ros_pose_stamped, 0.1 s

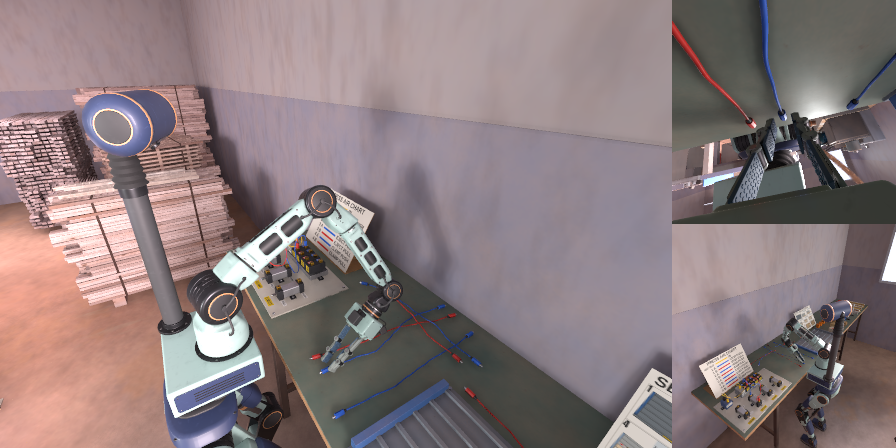R 301 -100 36, -77 -2 -64, 3 -100 0, 28. Base. Camera -15 -695 818, 45 78 -43, 86 -50 -2
pose: {position: {x: 0.3009, y: -0.1002, z: 0.0356}, orientation: {x: 0.906, y: 0.015, z: -0.422, w: 0.006}}
gripper: {position: 0.0284}
base: {forward: 0.0000, left: 0.0000, turn_left: 0.000}

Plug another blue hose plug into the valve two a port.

pose: {position: {x: 0.2927, y: -0.1013, z: 0.0261}, orientation: {x: 0.906, y: 0.013, z: -0.422, w: 0.005}}
base: {forward: 0.0000, left: -0.0002, turn_left: 0.000}
